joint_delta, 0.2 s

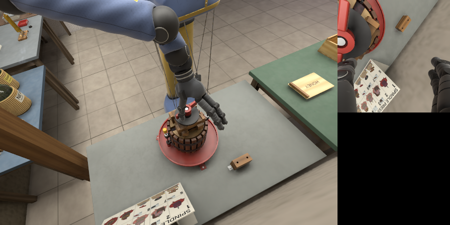R joints 104 65 -116 122 -56 -23 113, 739 -377 1098, 47 5 -88, 77 46 44, 152, tips 0 -92 177, 15 90 178, -15 91 178. Torso joints 878. Base. Camera 993 -583 1631, -54 18 -82, 47 87 -11

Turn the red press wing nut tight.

R501507500505498500497500t500499499i500499500m500500500 B500500500
